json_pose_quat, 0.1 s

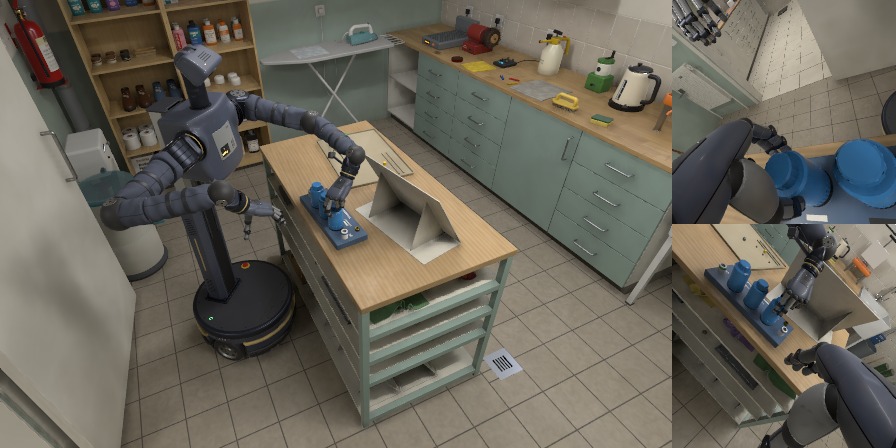R 433 -363 1093, 0 0 -100, 56 83 0, 96, tips 15 -12 123, 21 106 124, 4 106 125, -13 107 122, -28 104 102. L 575 -60 968, -3 0 -100, 39 92 -1, 49, tips 15 -14 124, 24 -78 125, 6 -78 126, -10 -41 57, -22 -41 51. Base. Camera 994 -1260 1930, -26 73 -63, 96 29 -5
{"right": {"position": [0.433, -0.363, 1.093], "rotation": [0.002, 0.295, 0.955, 0.001], "gripper": 0.096, "thumb": [0.015, -0.012, 0.123], "index": [0.021, 0.106, 0.124], "middle": [0.004, 0.106, 0.125], "ring": [-0.013, 0.107, 0.122], "little": [-0.028, 0.104, 0.102]}, "left": {"position": [0.575, -0.060, 0.968], "rotation": [0.014, -0.201, -0.979, 0.004], "gripper": 0.049, "thumb": [0.015, -0.014, 0.124], "index": [0.024, -0.078, 0.125], "middle": [0.006, -0.078, 0.126], "ring": [-0.010, -0.041, 0.057], "little": [-0.022, -0.041, 0.051]}, "base": [0.000, 0.000, 0.000]}

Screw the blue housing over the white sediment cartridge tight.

{"right": {"position": [0.432, -0.363, 1.093]}, "left": {"position": [0.574, -0.059, 0.968], "rotation": [0.015, -0.320, -0.947, 0.002], "gripper": 0.034, "thumb": [0.018, -0.052, 0.113], "index": [0.022, -0.058, 0.121], "middle": [0.006, -0.056, 0.119], "ring": [-0.010, -0.042, 0.056], "little": [-0.021, -0.041, 0.051]}, "base": [0.000, 0.000, 0.001]}
